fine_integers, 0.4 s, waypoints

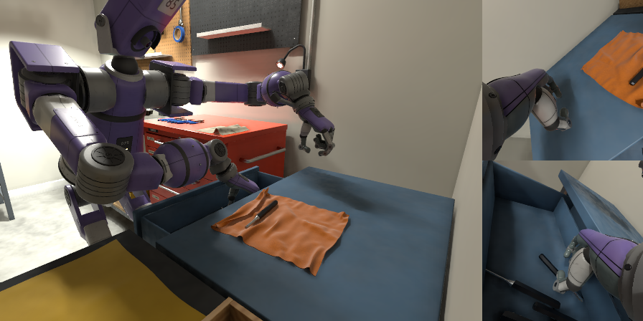R 398 192 773, -1 0 -100, 63 78 -1, 20, tips 17 22 107, 17 70 108, 6 43 74, -10 40 66. L 559 306 962, 0 0 -100, -99 14 0, 15, tips 17 -25 106, 17 -68 108, 7 -44 75, -10 -40 66. Base. Camera 865 -380 1156, -62 73 -28, 76 65 1
39847,19224,77282,-10420,-29584,91,1951,1655,2227,10662,1686,7017,10779,589,4339,7422,-1015,4045,6619,55906,30602,96247,20610,-23704,-21,1545,1728,-2540,10645,1722,-6812,10763,661,-4357,7468,-989,-3995,6614,0,0,0

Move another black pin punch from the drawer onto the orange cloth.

39922,19370,76574,-11473,-29256,-16,1847,1654,2327,10662,1686,7017,10679,579,4352,7409,-994,3977,6569,55908,30598,96259,20608,-23704,-15,1591,1720,-2522,10650,1725,-6799,10757,662,-4359,7479,-988,-3983,6593,20,9,1
